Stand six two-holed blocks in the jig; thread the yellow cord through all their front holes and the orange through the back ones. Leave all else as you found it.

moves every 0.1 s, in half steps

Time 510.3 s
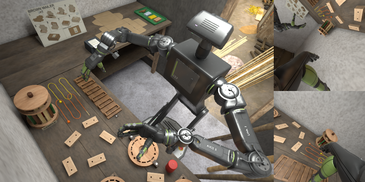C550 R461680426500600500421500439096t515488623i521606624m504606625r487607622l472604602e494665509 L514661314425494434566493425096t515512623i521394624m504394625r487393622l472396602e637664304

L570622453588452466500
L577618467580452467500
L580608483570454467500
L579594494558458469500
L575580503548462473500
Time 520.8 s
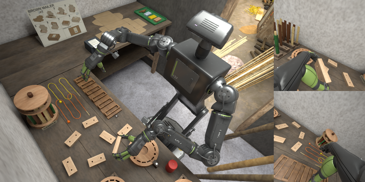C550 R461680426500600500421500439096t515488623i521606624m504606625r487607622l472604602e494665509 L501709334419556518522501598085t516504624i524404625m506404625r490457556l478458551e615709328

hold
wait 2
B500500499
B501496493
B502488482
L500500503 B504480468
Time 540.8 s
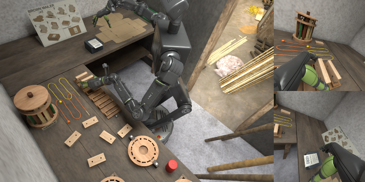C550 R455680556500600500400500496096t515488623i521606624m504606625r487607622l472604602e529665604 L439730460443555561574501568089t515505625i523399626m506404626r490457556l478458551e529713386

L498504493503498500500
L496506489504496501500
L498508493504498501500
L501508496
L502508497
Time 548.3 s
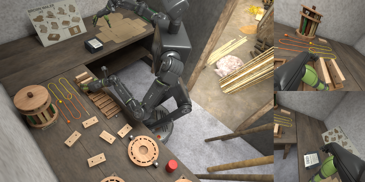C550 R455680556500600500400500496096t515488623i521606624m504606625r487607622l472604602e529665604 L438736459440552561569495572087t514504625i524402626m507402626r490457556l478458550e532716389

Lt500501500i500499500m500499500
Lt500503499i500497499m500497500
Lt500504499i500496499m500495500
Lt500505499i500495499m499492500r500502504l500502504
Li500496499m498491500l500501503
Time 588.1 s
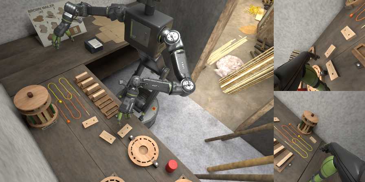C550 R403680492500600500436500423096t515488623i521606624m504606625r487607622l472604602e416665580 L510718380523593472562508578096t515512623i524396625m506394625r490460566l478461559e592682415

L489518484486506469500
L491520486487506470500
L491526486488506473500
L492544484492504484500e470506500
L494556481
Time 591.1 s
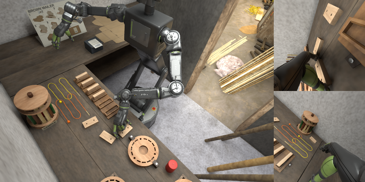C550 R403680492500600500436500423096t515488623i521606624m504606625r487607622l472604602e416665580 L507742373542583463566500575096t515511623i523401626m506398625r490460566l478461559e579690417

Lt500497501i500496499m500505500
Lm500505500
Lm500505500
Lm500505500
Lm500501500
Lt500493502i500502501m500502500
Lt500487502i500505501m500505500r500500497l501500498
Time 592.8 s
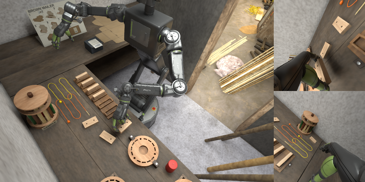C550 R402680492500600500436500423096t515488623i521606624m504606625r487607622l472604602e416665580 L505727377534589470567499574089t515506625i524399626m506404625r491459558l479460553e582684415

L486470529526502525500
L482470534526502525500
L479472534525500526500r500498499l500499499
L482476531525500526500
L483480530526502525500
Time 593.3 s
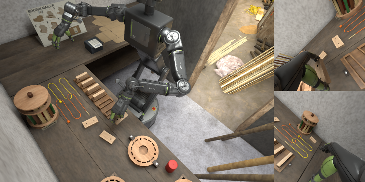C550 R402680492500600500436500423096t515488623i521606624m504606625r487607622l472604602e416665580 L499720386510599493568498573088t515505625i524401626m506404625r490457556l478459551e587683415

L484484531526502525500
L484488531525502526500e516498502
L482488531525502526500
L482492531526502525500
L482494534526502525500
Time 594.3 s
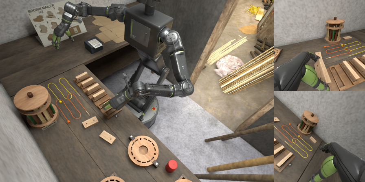C550 R403680492500600500436500423096t515488623i521606624m504606625r487607622l472604602e416665580 L485715405465585540572498569088t515505625i524400626m506404625r490457556l478458551e594690419

L476510539525500526500
L478514536526502525500
L482516531526502525500
L485520526522502524500
L488522523518500519500
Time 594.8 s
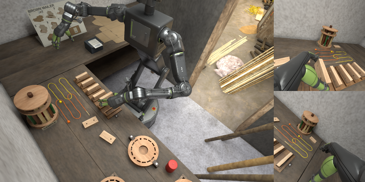C550 R403680492500600500436500423096t515488623i521606624m504606625r487607622l472604602e416665580 L478718415447563558573499568088t515505625i524400626m506404625r490457556l478458551e594699425

L490532520513500512500
L491548516505500506500
L494552511
L497542508
L499526504
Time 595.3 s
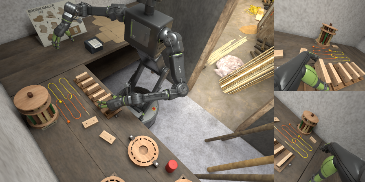C550 R402680492500600500436500423096t515488623i521606624m504606625r487607622l472604602e416665580 L475729419444556561574500568088t515505625i524400626m506404625r490457556l478458551e593705430

hold
hold
hold
L503506502503496502500
L504510505505494504500
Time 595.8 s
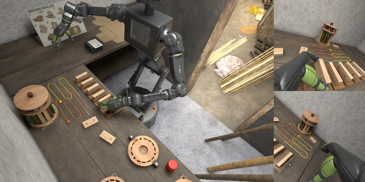C550 R402680492500600500436500423096t515488623i521606624m504606625r487607622l472604602e416665580 L475731420442555561572499569088t515505625i524400626m506404625r490457556l478458551e593706431

L504510505505496504500
L502508501
L500514500
L502520501
L503522500
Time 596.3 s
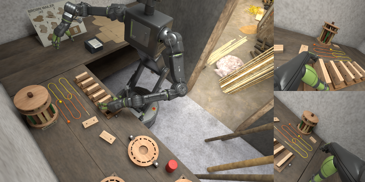C550 R402680492500600500436500423096t515488623i521606624m504606625r487607622l472604602e416665580 L475734420441553561572499570088t515505625i524400626m506404625r490457556l478458551e593708433

L503520500
L503512500
hold
hold
Lt500493501i500501500m500505500
Lt499500500i500499500m500501500
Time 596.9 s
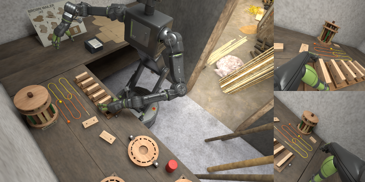C550 R402680492500600500436500423096t515488623i521606624m504606625r487607622l472604602e416665580 L475736420441553561572499570089t515505625i524400626m507404625r490457556l478458551e592709434

Lt500502500i500498500m500498500
Lt500503499m500495500
L502502501t501503499m500495500
hold
Lt500501500
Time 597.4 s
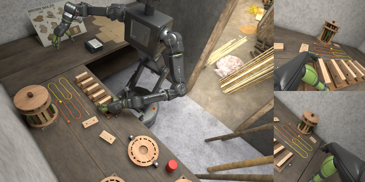C550 R403680492500600500436500423096t515488623i521606624m504606625r487607622l472604602e416665580 L475736420441553561572499570096t515510624i524398626m507399625r490457556l478458551e592709434

Li500499500m500495500r500501502l500501501
Lt500501500i500497500r500503503l501503503
Lt500501500i500497499r500502506l501502505
Lr500500504
Lr500500503l500500503
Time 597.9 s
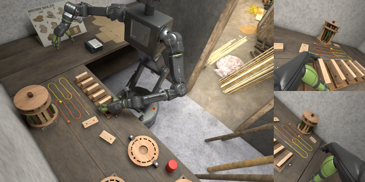C550 R403680492500600500436500423096t515488623i521606624m504606625r487607622l472604602e416665580 L475736420441553561572499570096t515511623i524397625m507394626r490459561l479461555e592709434

L503492500r500500502
L505478496l500500501
L508458493r500500502l500500501
L508440489r500500502l501500502e509468474
L504438485495500496500r500500502
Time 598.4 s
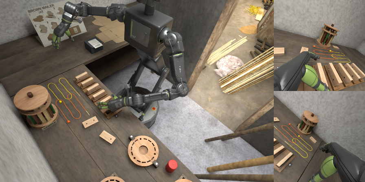C550 R403680492500600500436500423096t515488623i521606624m504606625r487607622l472604602e416665580 L476727418441553561571499570096t515512623i524397625m507394626r490459564l478461558e594705430

L495454484486502489500i500497499r500500502
L489470484478504483500l500500501
L488478486474504481500
L487482488473504480500
L484486485471504478500
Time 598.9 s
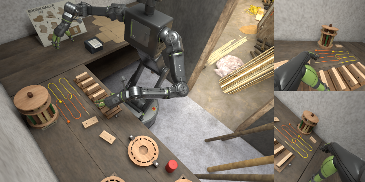C550 R402680492500600500436500423096t515488623i521606624m504606625r487607622l472604602e416665580 L474719413452572550573502568096t515512623i524394624m507394625r490459566l479461559e589697423

L484490485472502477500
L485492484471502476500
L482492484470504477500
L482494484471504478500t500501500
L482498484471504478500
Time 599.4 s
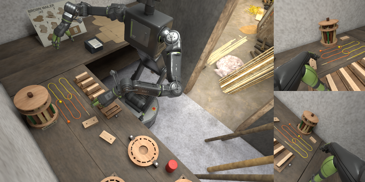C550 R402680492500600500436500423096t515488623i521606624m504606625r487607622l472604602e416665580 L469717408472591529576503565096t515512623i524394624m507394625r490459566l479461559e576691418

L482498484471504478500
L482500484471502478500
L483502482471502478500
L482502484471504478500
L480504483471504478500
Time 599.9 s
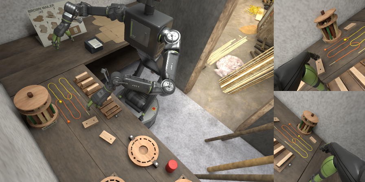C550 R402680492500600500436500423096t515488623i521606624m504606625r487607622l472604602e416665580 L465717402493600504579503562096t515513623i524394624m507394625r490459566l479461559e563686416

L480506480471502478500
L480508480471502478500
L482510481471504478500
L482512481471504478500
L483514482471504478500
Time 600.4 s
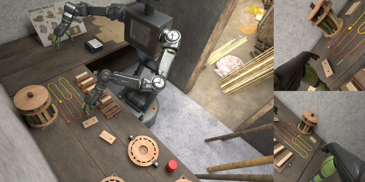C550 R402680492500600500436500423096t515488623i521606624m504606625r487607622l472604602e416665580 L459719395514596477581502559096t515513623i524394624m507394625r490459566l479461559e549681418

L485516484471504478500
L485518486471502478500e454484515
L487520488473502480500
L488530483481502486500
L487546478
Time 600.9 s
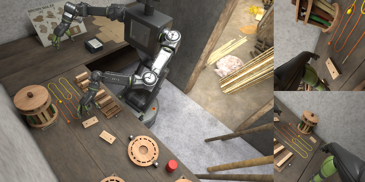C550 R402680492500600500436500423096t515488623i521606624m504606625r487607622l472604602e416665580 L455724390531584455583500556096t515513623i524394624m507394625r490459566l479461559e538679422

L490554480
L494544488
L498526493499502502500
hold
hold
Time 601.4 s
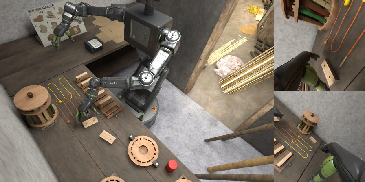C550 R402680492500600500436500423096t515488623i521606624m504606625r487607622l472604602e416665580 L453733386531583454583500556096t515513623i524394624m507394625r490459566l479461559e535682425

hold
hold
L504514498500498500500
L504526495
L502532497500498497500
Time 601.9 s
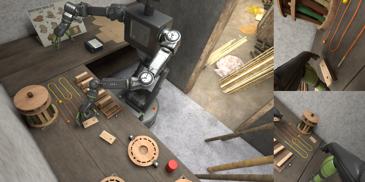C550 R402680492500600500436500423096t515488623i521606624m504606625r487607622l472604602e416665580 L454736385532583454583500556096t515513623i524394624m507394625r490459566l479461559e535683426

L503532500
L502528501
L504524501
L504514501
L503506500
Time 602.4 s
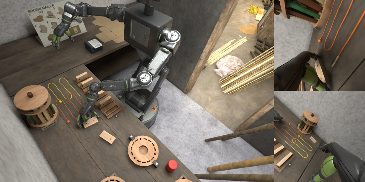C550 R402680492500600500436500423096t515488623i521606624m504606625r487607622l472604602e416665580 L454742386532583454582499557096t515513623i524394624m507394625r490459566l479461559e533686428

hold
hold
Lt500493502i500505501m500505500
hold
Lt500494501i500506501
Lt501500500i500501500m500505500
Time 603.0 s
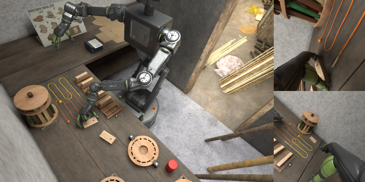C550 R402680492500600500436500423096t515488623i521606624m504606625r487607622l472604602e416665580 L454742385532583454582499557094t514508624i524399625m507399625r490459566l479461559e533686428

Lt501501500
Lm500505500
Lm499500500
Lt500494501i500504501m500502500
Lt500488502i500506501m500504500r500500497l500499498
Lt500484503i500509502m500507500l501500497
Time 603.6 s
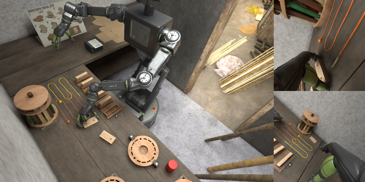C550 R402680492500600500436500423096t515488623i521606624m504606625r487607622l472604602e416665580 L454742385532583454582499557089t516506625i524401626m506403625r490459565l479461559e533686428

L504498501m500508500r500500497l501499497
L503486500t500486502i500508501m500509500r500500497l501499498
L503468500r500500497l501500498
L505450504i499507501r500500497l500500498e506470482
L511440506502500501500r500500497l500500498e512470477
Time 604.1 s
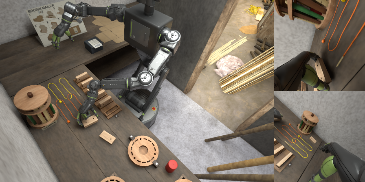C550 R402680492500600500436500423096t515488623i521606624m504606625r487607622l472604602e416665580 L454736386532583454582499557087t516505625i524403626m507403625r490459560l479460555e534683426

L514448505508500509500e524480475
L516464505519498514500r500499497l500499498
L521470506526498519500
L524472508529498522500
L528472509530496523500r499499499l500499499
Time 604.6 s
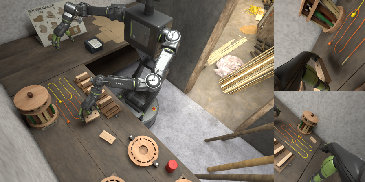C550 R402680492500600500436500423096t515488623i521606624m504606625r487607622l472604602e416665580 L458725388520593470582501558087t516505625i523402626m506403625r491459557l479459552e545681419

L530472510530496523500
L530476513529498522500
L529478512529498522500
L530482510529498522500
L532484511529498522500
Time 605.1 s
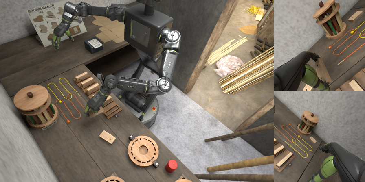C550 R402680492500600500436500423096t515488623i521606624m504606625r487607622l472604602e416665580 L464719392500600497580502560087t516505625i523402626m506403625r490458556l478458551e560683415

L533488512530496523500
L532488511530496523500e552508497
L532492511529498522500e554506498
L533494512529498522500
L533498512530498523500
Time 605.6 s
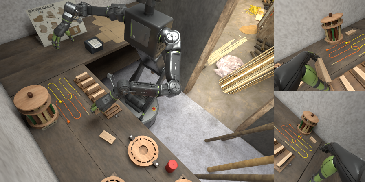C550 R402680492500600500436500423096t515488623i521606624m504606625r487607622l472604602e416665580 L471716397479595523578502563087t516505625i523402626m506403625r490458556l478458551e575686415

L533500512530498523500
L535502514529498522500
L536504515529498522500
L536508515529496522500
L534512515529496522500
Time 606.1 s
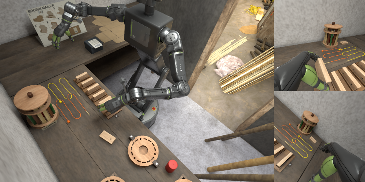C550 R403680492500600500436500423096t515488623i521606624m504606625r487607622l472604602e416665580 L479716402459578546576501565087t515505625i523402626m506403625r490458556l478458551e590691419

L532514514528498523500
L529518512528498523500
L526522509524498518500
L523528510518498513500
L516540509
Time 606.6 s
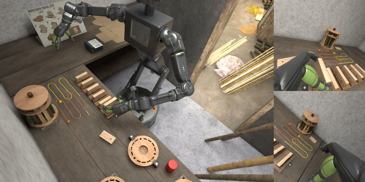C550 R403680492500600500436500423096t515488623i521606624m504606625r487607622l472604602e416665580 L486720405445557561574500567087t515505625i523402626m506403625r490458556l478458551e599698426

L513552510503500502500
L508546506
L505536504
L503520502
hold
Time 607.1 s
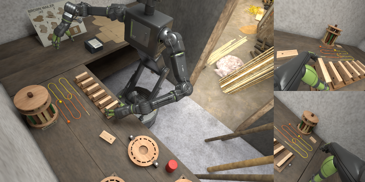C550 R403680492500600500436500423096t515488623i521606624m504606625r487607622l472604602e416665580 L488730407444556561574500567087t515505625i523402626m506403625r490458556l478458551e599702430

hold
L502508501
L500514503499500502500
L500514503
L502510501
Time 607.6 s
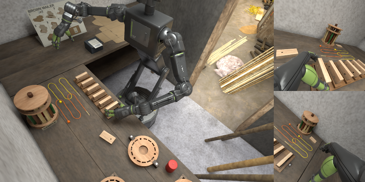C550 R403680492500600500436500423096t515488623i521606624m504606625r487607622l472604602e416665580 L488732407444556561574501567087t515505625i523402626m506403625r490458556l478458551e599704431

L502512501
L502518501
L503520500
L503520500
L502514501
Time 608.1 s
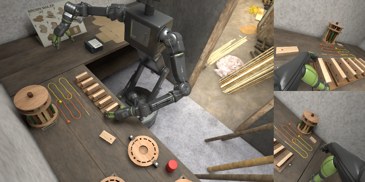C550 R403680492500600500436500423096t515488623i521606624m504606625r487607622l472604602e416665580 L488737407444556561574501567087t516505625i523402626m506403625r490458556l478458551e598705432

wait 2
Lt500490502i500505501m499506500r500499499
Lt500497500i500502500m500502500r500499500
Lt500501500i500499500m500499500r500501500
Lt500502499i500498500m500497500r500501500
Lt500504499i500496500m500495500
Lt499504499i500494499m500490500r500500503l501502502
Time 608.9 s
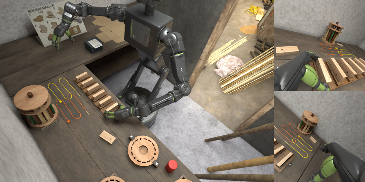C550 R403680492500600500436500423096t515488623i521606624m504606625r487607622l472604602e416665580 L488737407444556561574501567095t516509624i524398625m507399625r490458556l478458551e597706432

Lt499504499i500494498m500490499r500501504l501502503
Li500497499m500495499r500501508l500502506
Lm499500500
Lm500502501
Lr500500502l501500502
hold
